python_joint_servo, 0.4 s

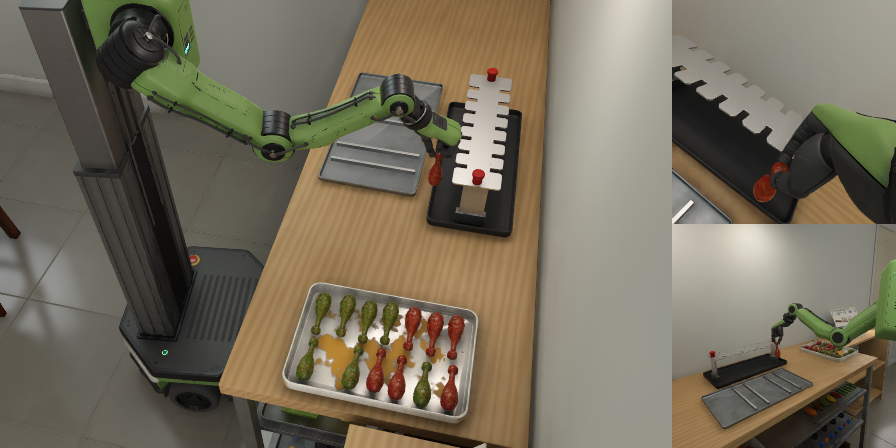R joints 43 -8 76 -82 5, 686 -62 161, 0 15 -99, 100 3 0, 5, tips 15 32 124, 16 60 126, 7 45 62, -10 43 56. Torso joints 779. Base. Camera 571 -1230 1200, -7 67 -74, 100 9 -1
arm.servo_j([0.755, -0.140, 1.332, -1.435, 0.082])
arm.gripper.move(0.005)
arm.move_thumb(0.015, 0.032, 0.124)
arm.move_index(0.016, 0.060, 0.126)
arm.move_middle(0.007, 0.045, 0.062)
arm.move_ring(-0.010, 0.043, 0.056)
torso.move(0.779)
base.move(0.000, 0.000, 0.000)

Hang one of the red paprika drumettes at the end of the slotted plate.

arm.servo_j([0.830, -0.117, 1.147, -1.286, 0.139])
arm.gripper.move(0.000)
arm.move_thumb(0.016, 0.046, 0.120)
arm.move_index(0.018, 0.046, 0.121)
arm.move_middle(0.007, 0.045, 0.063)
arm.move_ring(-0.010, 0.042, 0.057)
